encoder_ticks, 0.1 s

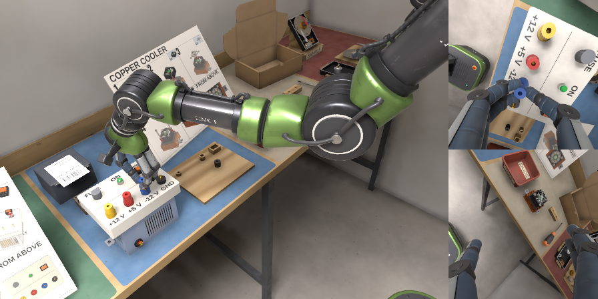R joints -14 -3 116 20 -113 31, 491 -79 217, 57 14 -81, 80 -30 51, 126, tips 0 -75 146, 12 74 147, -12 74 147. L joints 36 28 67 6 -58 169, 581 577 157, -5 -2 -100, 89 46 -5, 6, tips 0 11 145, 12 -12 146, -12 -13 146. Torso joints 826. Base. Camera -30 727 703, 66 -41 -63, -57 -82 -7
1884,2018,3373,2275,768,2405,126,0,-75,146,12,74,147,-12,74,147,2460,2364,2812,2119,1385,3974,6,0,11,145,12,-12,146,-12,-13,146,826,0,0,2048

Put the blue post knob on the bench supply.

1884,2018,3373,2275,768,2405,126,0,-75,146,12,74,147,-12,74,147,2459,2366,2800,2119,1397,3974,0,0,0,141,12,-2,142,-12,-5,143,826,0,0,2048
